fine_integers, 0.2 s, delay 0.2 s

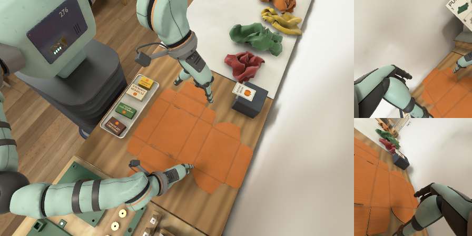R 612 -169 122, 13 16 -98, 62 76 21, 60, tips 13 -11 103, 13 88 104, 5 37 63. L 548 -9 368, 0 0 -100, -100 0 0, 60, tips 13 11 103, 13 -88 104, 6 -37 62. Base. Camera 608 -256 780, -14 36 -92, 87 48 6
61166,-16928,12193,10221,28762,3000,6005,1272,-1056,10323,1304,8763,10434,514,3656,6265,54786,-920,36770,22198,-22212,-43,6010,1275,1056,10323,1304,-8769,10431,563,-3658,6234,0,0,0

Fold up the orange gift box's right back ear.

61087,-16919,9234,10341,28722,3009,4248,1277,154,9856,1305,7383,9592,506,3691,6277,54274,-593,32781,20587,-23733,-96,6067,1270,1031,10332,1362,-8903,10425,565,-3657,6222,4,2,-1
